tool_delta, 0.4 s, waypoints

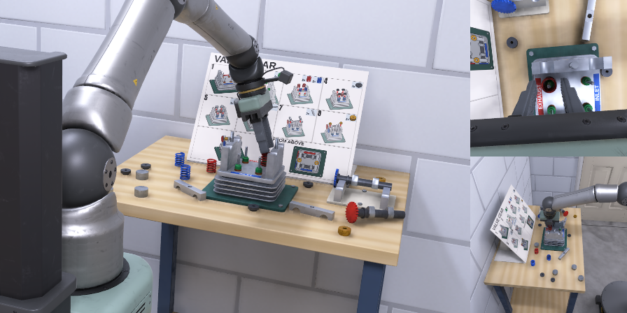R 105 434 1513, 33 94 -9, -27 0 -96, 35. Camera 545, 2 29 96, 100 -8 0

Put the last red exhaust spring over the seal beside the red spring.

R475476427500486500500
